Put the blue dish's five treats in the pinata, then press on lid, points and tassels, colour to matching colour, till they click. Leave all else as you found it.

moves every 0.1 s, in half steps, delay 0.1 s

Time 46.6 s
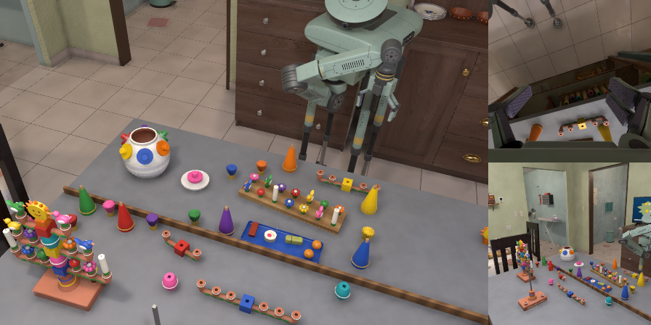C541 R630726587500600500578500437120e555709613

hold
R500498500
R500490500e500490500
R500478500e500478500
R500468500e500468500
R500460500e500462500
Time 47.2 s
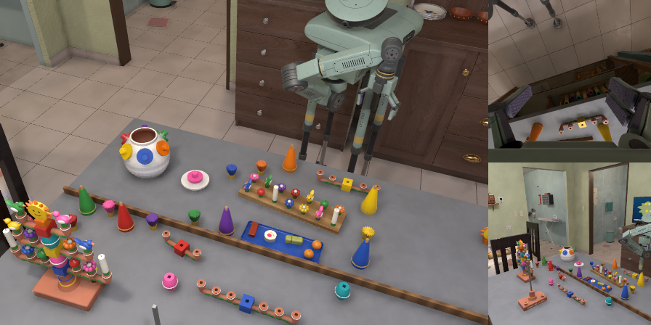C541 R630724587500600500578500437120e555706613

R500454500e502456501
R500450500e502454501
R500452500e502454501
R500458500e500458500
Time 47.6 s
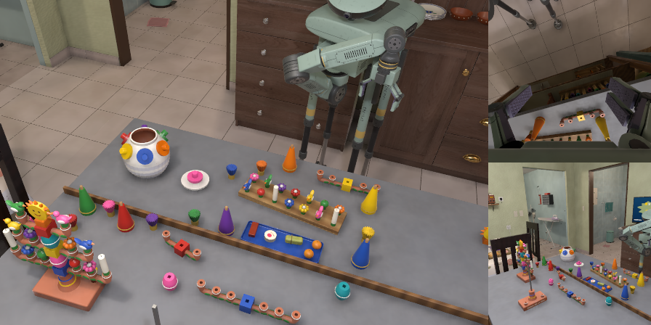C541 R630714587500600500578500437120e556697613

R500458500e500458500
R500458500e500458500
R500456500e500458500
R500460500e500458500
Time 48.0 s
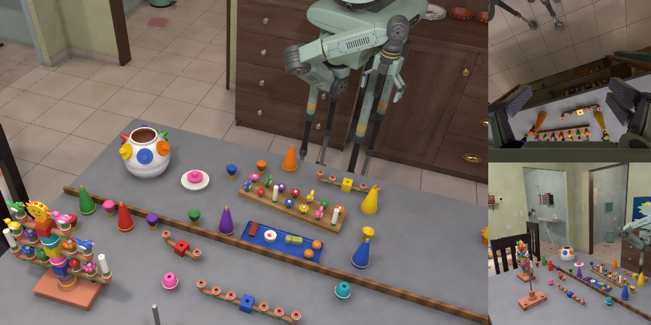C541 R630704587500600500578500437120e556688613

R500460500e500458500
R500462500e500460500
R500458500e500460500
R500460500e500460500
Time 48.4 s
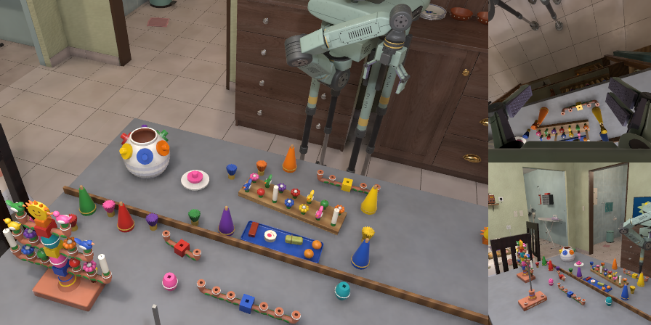C541 R630695587500600500578500437120e556679613

R500460500e500460500
R500460500e500460500
R500460500e500460500
R500462500e500460500
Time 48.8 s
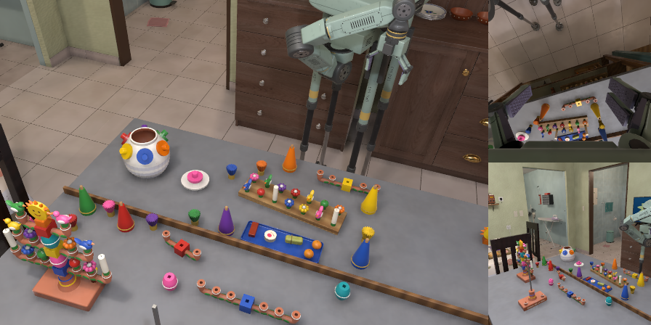C541 R630687587500600500578500437120e556670613

R500462500e500462500
R500462500e500462500
R500460500e500460500
R500464500e498462499
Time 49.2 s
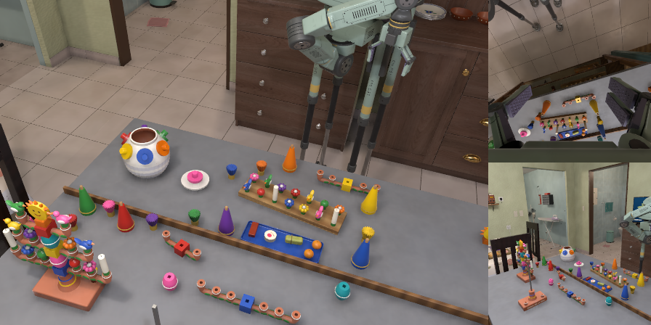C541 R630678587500600500578500437120e556662613

R500470500e496464499
R500478500e496470499
R500488500e498484499
hold
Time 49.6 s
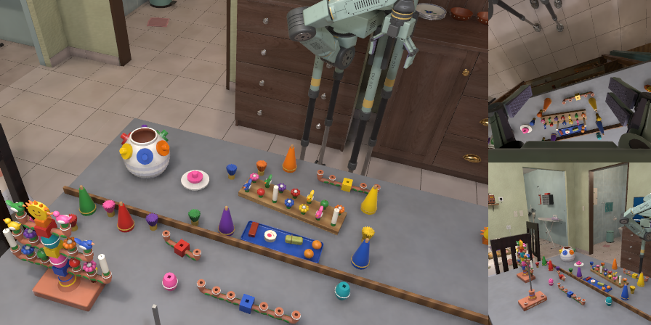C541 R630672587500600500578500437120e555654613

hold
hold
hold
B503499500
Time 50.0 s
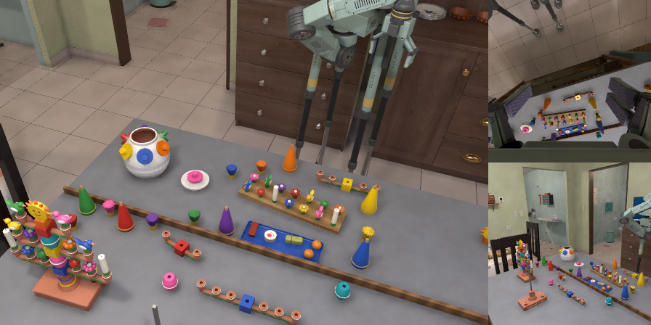C541 R630671587500600500578500437120e555654613

B511498500
B523496500
B535494500
B545493500
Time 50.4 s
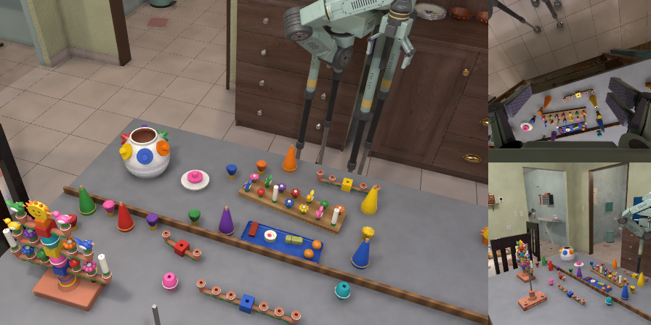C541 R625671583500600500578500437120e552654610

B553491500
B558490500
B564489499
B565489499
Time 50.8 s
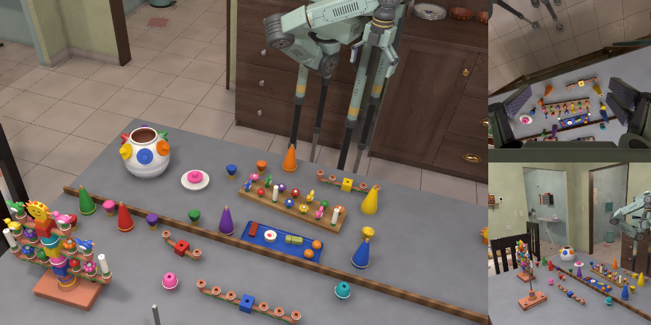C541 R607671567500600500578500437120e535654596

B565489500
B562490500
B558490500
B552491500
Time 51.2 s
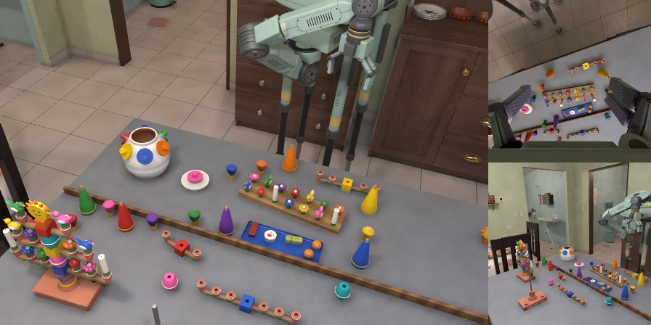C541 R586671549500600500578500437120e514654577

B545492500
B534494500
B524496500
B513498500
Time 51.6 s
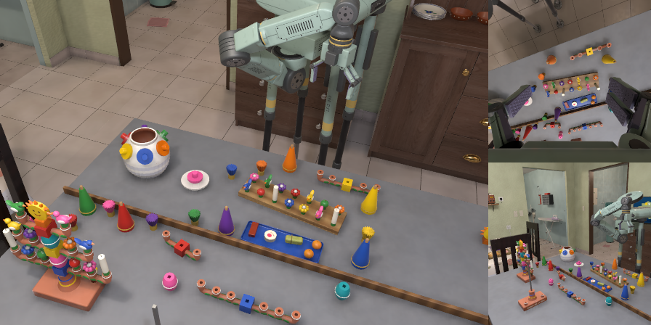C541 R572671536500600500578500437120e498654564

hold
hold
hold
hold
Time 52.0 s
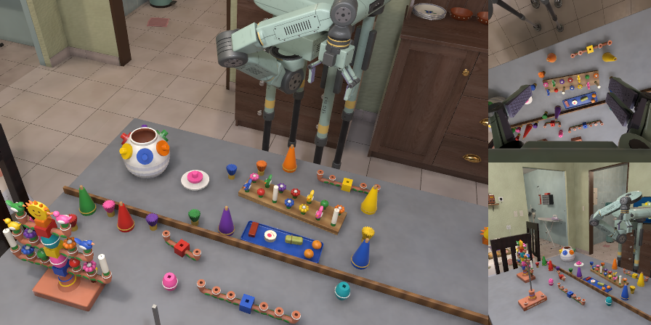C541 R571671536500600500578500437120e496654561

hold
hold
hold
R493512486500498500460
R481526471498498499460
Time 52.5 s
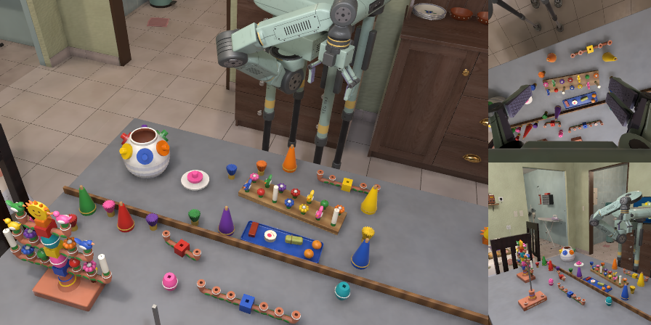C541 R571671535500600500578500437120e496654561

R470544451497496497460
R461556435497494497460
R454568421497494497460
R449576416496492499460e469554492
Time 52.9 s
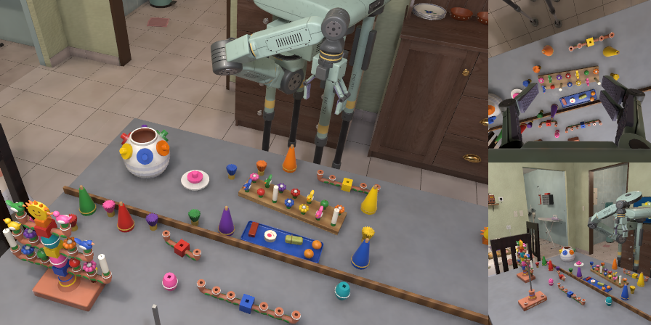C541 R565680526502600499580498440099e491662559

R447576417496492499462e471532508
R445578416497492501500e476530506
R447576417497492503500e483538493
R446580414499490504500e487542489
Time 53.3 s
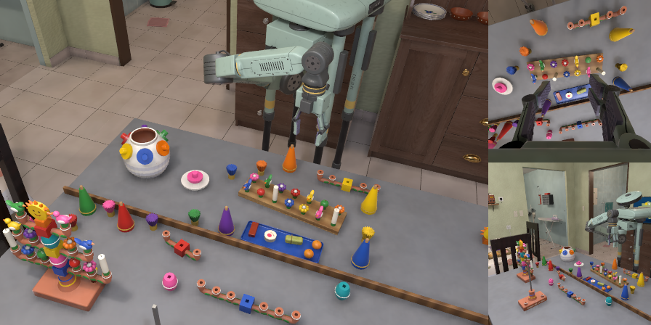C541 R554696508503600498583497444062e485671558

R446578414499490502500e493520495
R445580416499490504500e498518493
R446578419499490504500
R449584417499488502500
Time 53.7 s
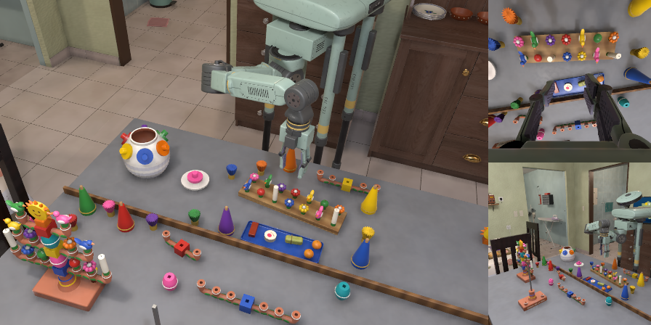C541 R542713490501600498587498450052e484677556

R451588423499484502500
R456588431499482502500
R467586448500482500500
R482578469500484500500
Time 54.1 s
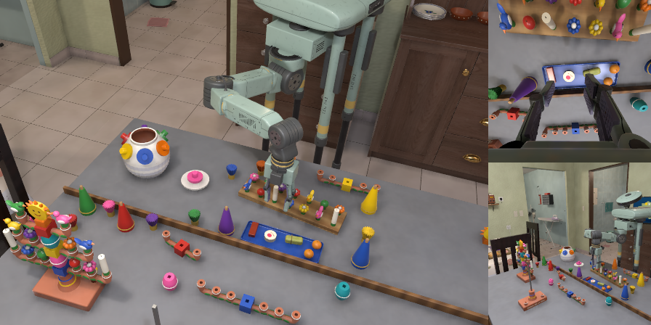C541 R532732474500600499592500460052e486688550

R493558486500490500500
R496540494
R498518499
hold
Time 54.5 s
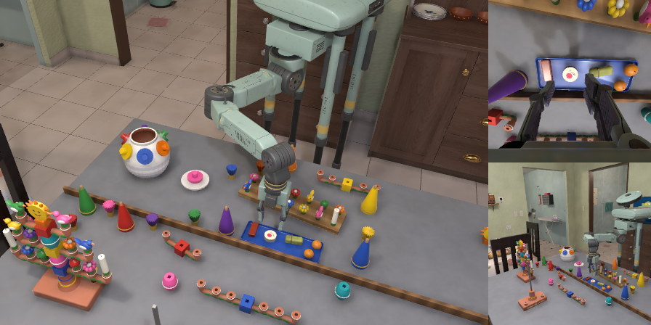C541 R529745469500600500595500468052e486695548

hold
hold
hold
R503522499
R504546500
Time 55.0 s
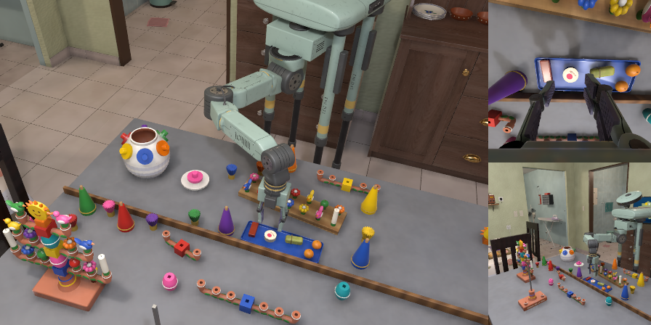C541 R529746469500600500595500467052e486695548

R504560500
R502558501
R500548500
R500532500
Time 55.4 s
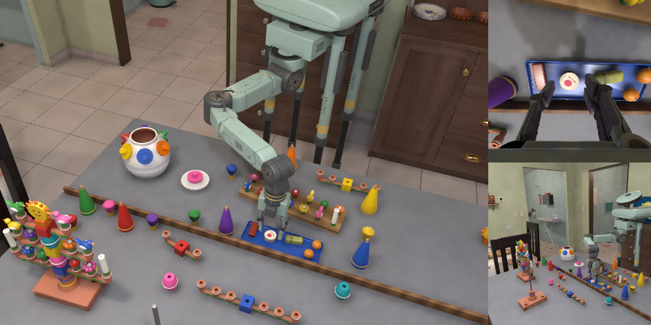C541 R530757469500600500595500467052e485700548

R500516500
hold
hold
R500498500500498500482
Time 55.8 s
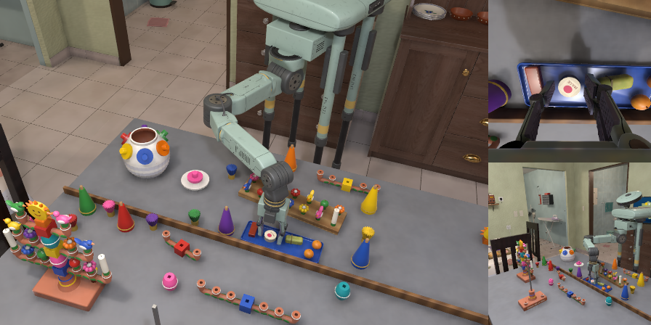C541 R530762469500600500595500467052e485703548

hold
hold
hold
hold
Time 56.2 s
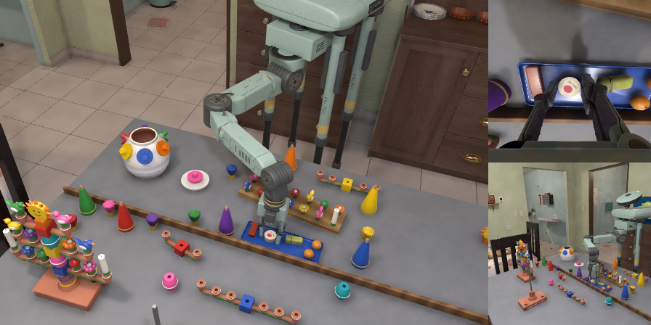C541 R530762469500600500595500468037e485702548

hold
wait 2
R500480500
R499454502500502500500
R492428510502512501500
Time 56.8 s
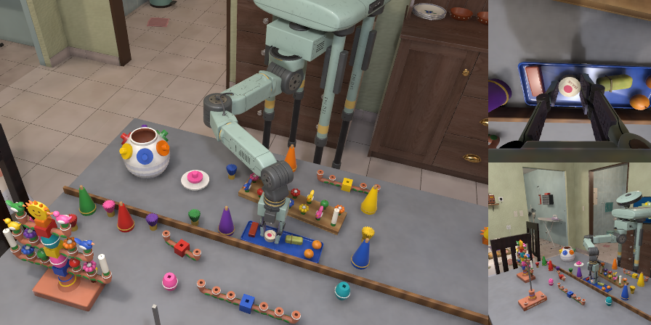C541 R530760469500600500595500468036e485702548

R479414522506524500500
R451416543506532500500
R423432564506534500500
R403446576504530500500
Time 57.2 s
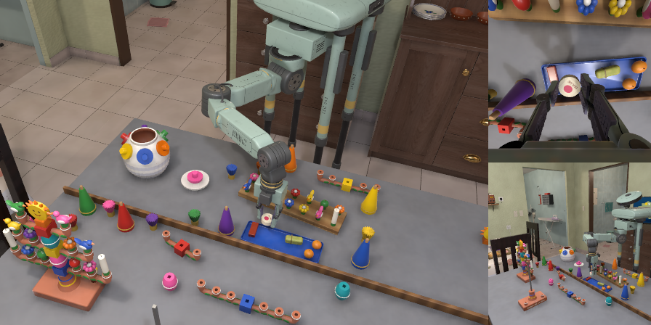C541 R525744474500600502589501454036e482693552

R402454575503524499500e442456591
R399460576502520501500e448452598
R399462576502518501500
R397466575500516500500
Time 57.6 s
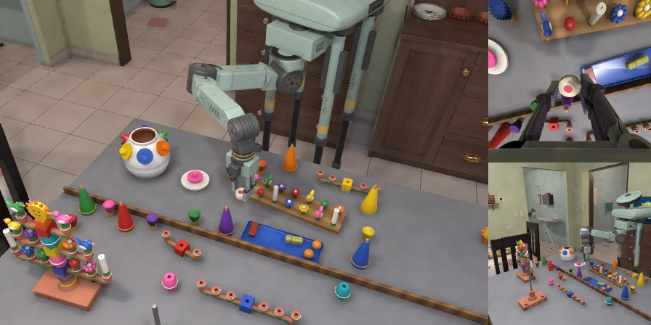C541 R504733490501600504578502438036e470684571

R397468575500514500500
R395468575500514500500
R397470575498514499500
R394470578498514499500
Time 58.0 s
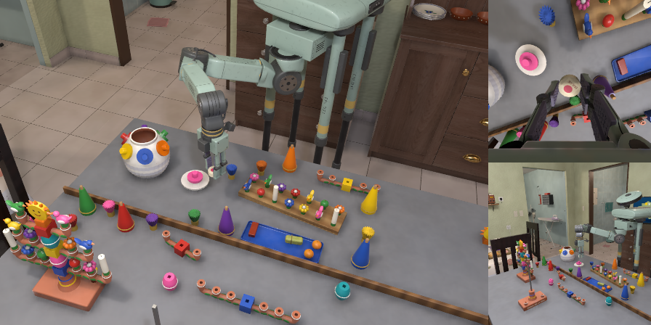C541 R481726506501600503571501429036e462682591

R395470577500514500500
R396472573499514502500
R398474574499514502500
R397476575500514500500e504486566
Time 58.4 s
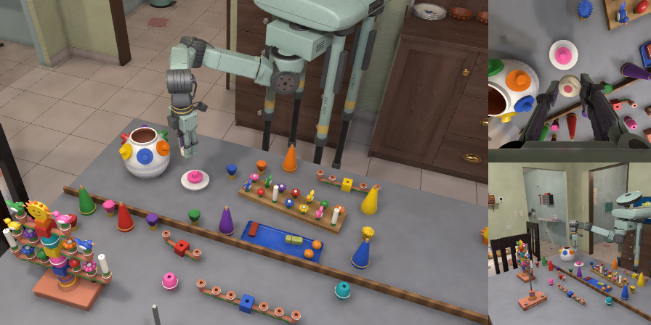C541 R458719523502600501563499422036e459681610

R395478577500516500500e512470563
R395480575499520502500e512474552
R395486575499522502500e507490542
R413504562501526503500
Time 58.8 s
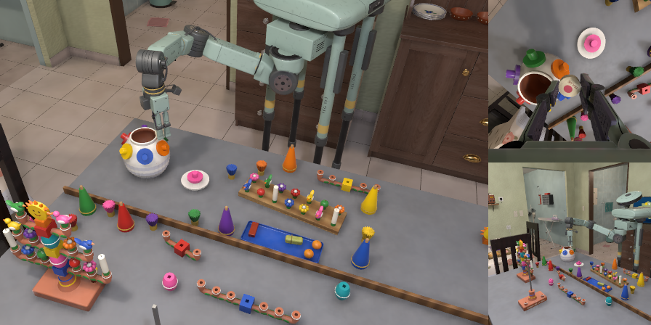C541 R436714540502600500552499415036e461677623

R434522547503528503500
R462532526503520503500
R486534509501508503500
R498522499
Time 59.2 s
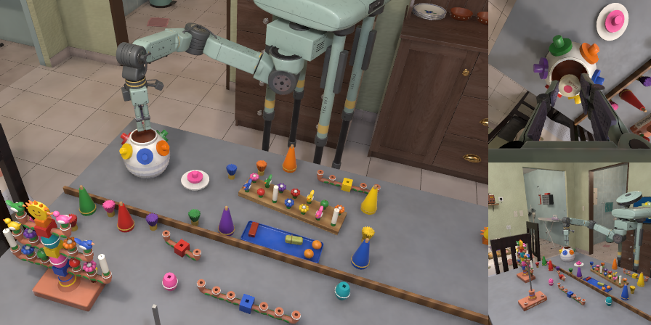C541 R421717550501600500537500407036e461678628

hold
R500500500
hold
hold
hold
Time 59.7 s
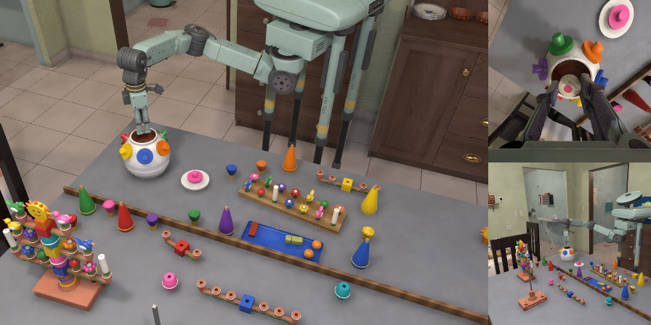C541 R421720550500600500536500407036e460680629

R501520498
R501542498
R501566498
R500582500
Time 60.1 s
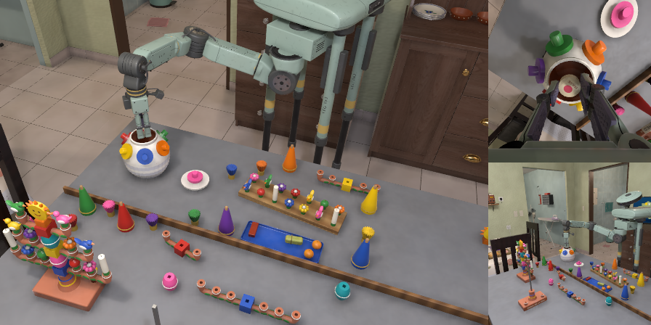C541 R421726550500600500536500407036e460682629

R500588500
R500580500
R500562500
R500542500498502499504
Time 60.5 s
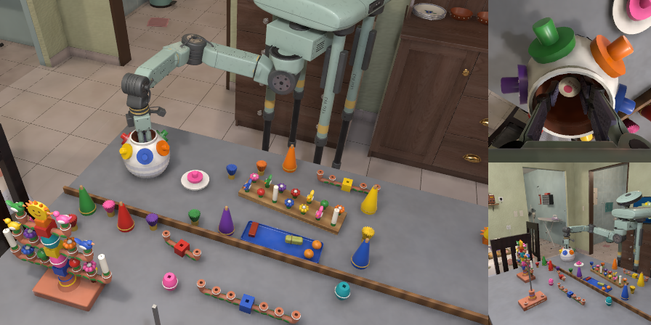C541 R421744550500600500536500407036e458690631

R500520500
R500506500500500500500
hold
hold
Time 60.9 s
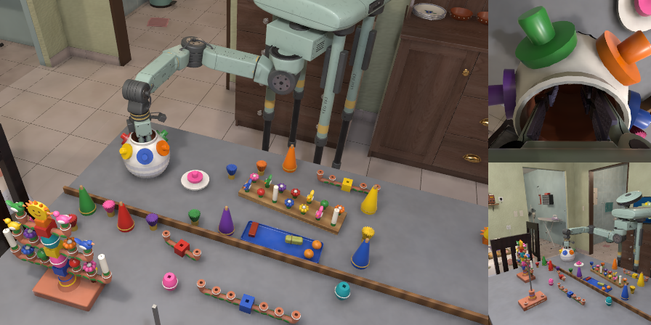C541 R421748550500600500536500407040e458693632

hold
R500480500500500500495
R500456500
R500432500
R500414500
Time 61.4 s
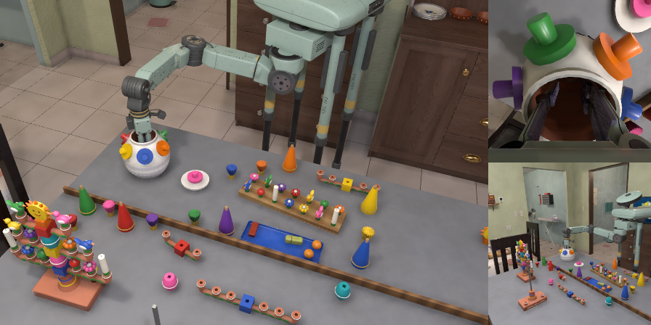C541 R421743550500600500536500407035e458691632

R500404500
R503406497500502500500
R522424483503514499500
R546444465504528500500
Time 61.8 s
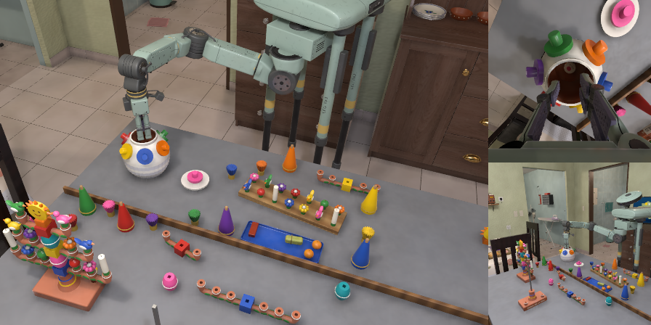C541 R421724550500600500535500406035e460681629

R573468441504544500500
R591486426504554500500
R601498419504560500500
R600502421503560499500
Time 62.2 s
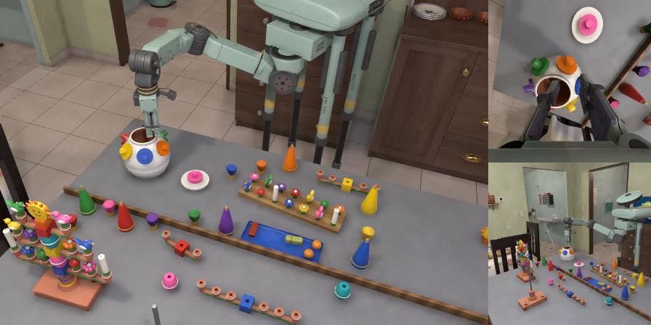C541 R435715538501600503506503400035e461674621

R600502421502560501500e513470439
R603504418504562501500
R603506420504562501500e510494425
R600508421502560501500e509506422
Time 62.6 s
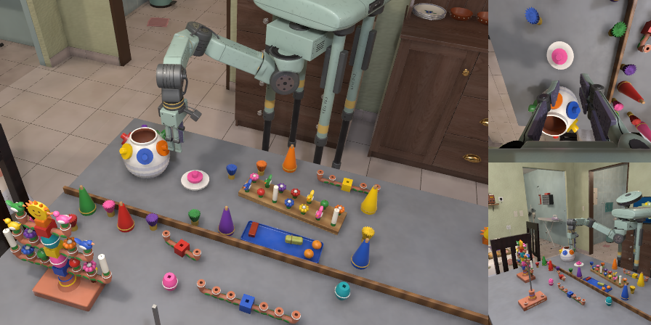C541 R457716521501600505462505408035e464668607

R598512420501562503500e518500421
R600514421501562503500e520510416
R603518420501566503500e524514413
R599524423500566504500
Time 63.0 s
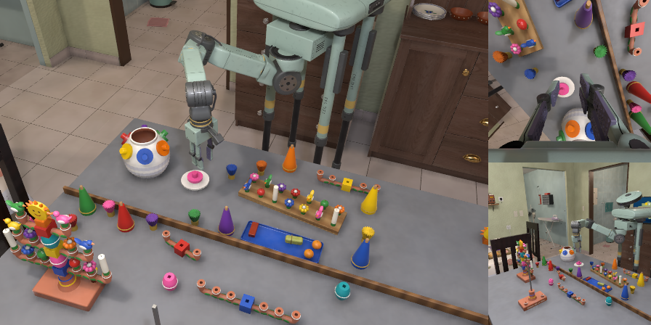C541 R479718504502600506425506434035e468669589

R597532424499568504500e532514420
R598540425496570505500e532526418
R592554431496572505500
R584564439494572504500
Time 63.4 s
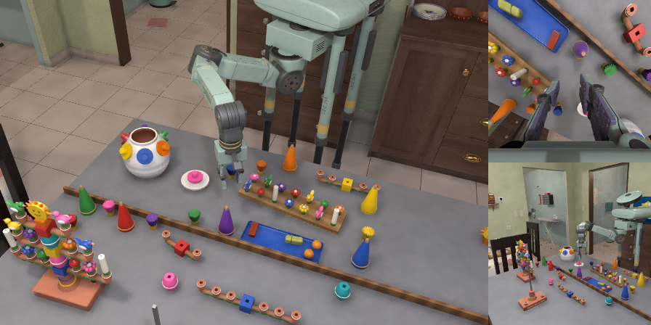C541 R501725487502600506402503479035e475673571

R568570454492560503500
R545570468492544503500
R521556485495524502500
R509540495498510499500
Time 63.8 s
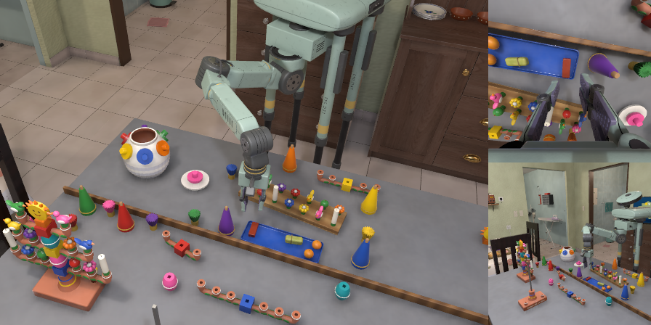C541 R515739477500600501402500522035e481676560

R501522498
hold
hold
R499498502
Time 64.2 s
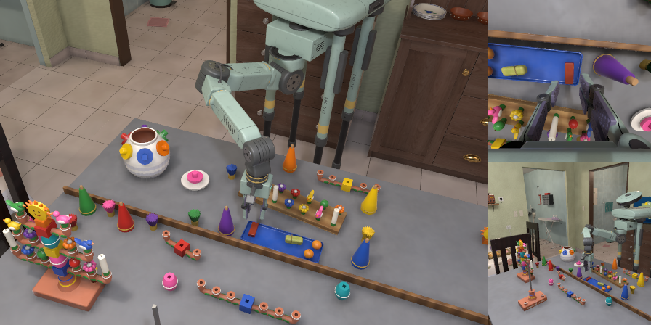C541 R516745476500600501404500526035e481679559

hold
hold
hold
R501522498
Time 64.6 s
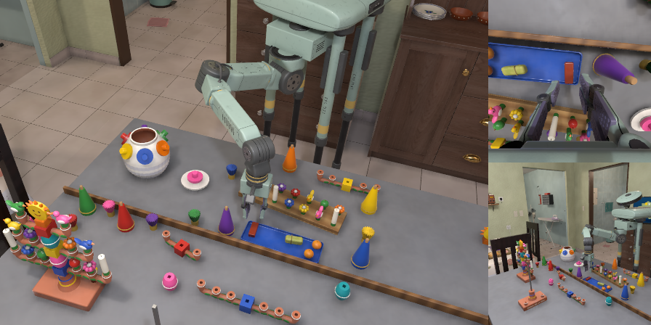C541 R516745476500600500403500526035e481678559

R501546498497500501500
R501560498
R501558498
R502548501
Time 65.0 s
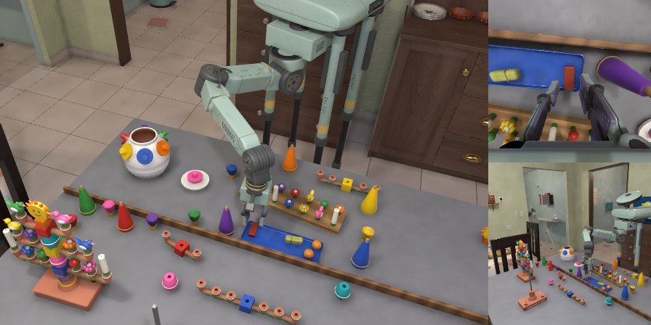C541 R516754476500600500403500526035e480682558

R500530500
R500514500
R500504500
hold
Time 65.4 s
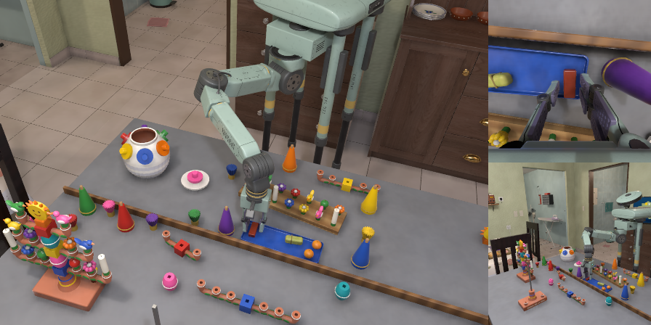C541 R517760476500600499403500526035e479685558

R498500499500500500483
hold
R500500500
hold
hold
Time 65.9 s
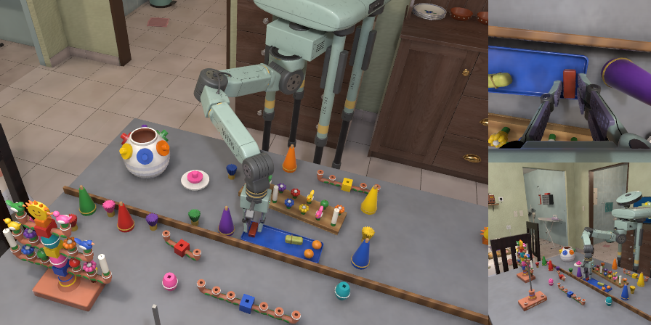C541 R517760476500600499403500526023e479685558

hold
hold
hold
R500480500
R499456502501500498500
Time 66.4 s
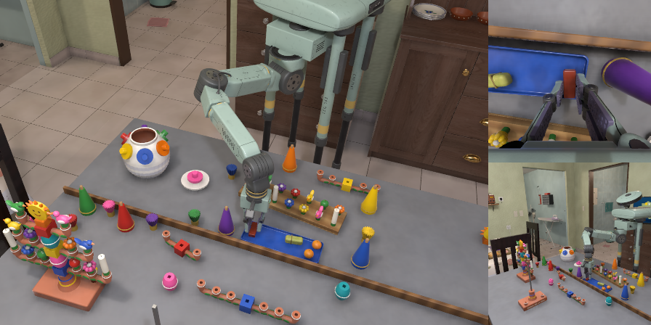C541 R517760476500600500403500526021e479685558

R494428510507500494500
R483414526511500487500
R459418548513498484500
R430430569513496484500
